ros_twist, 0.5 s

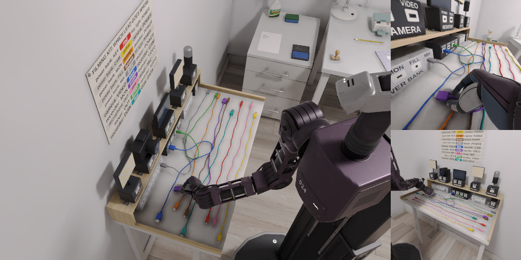R 354 -369 800, 48 -30 -82, -58 -82 -4, 6, tips 13 26 105, 13 53 106, 5 37 63, -8 33 56, -18 33 50. Base. Camera 555 289 2048, -22 -58 -78, -93 36 0

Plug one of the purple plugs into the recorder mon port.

twist: {linear: {x: 0.004, y: -0.003, z: -0.003}, angular: {x: 0.00, y: 0.00, z: 0.00}}
gripper: {position: 0.007}
thumb: {thumb_x: 0.000, thumb_y: 0.000, thumb_z: 0.000}
index: {index_x: 0.000, index_y: 0.000, index_z: 0.000}
middle: {middle_x: 0.000, middle_y: 0.000, middle_z: 0.000}
ring: {ring_x: 0.000, ring_y: 0.000, ring_z: 0.000}
little: {little_x: 0.000, little_y: 0.000, little_z: 0.000}
cmd_vel: {linear: {x: 0.000, y: 0.000}, angular: {z: 0.000}}
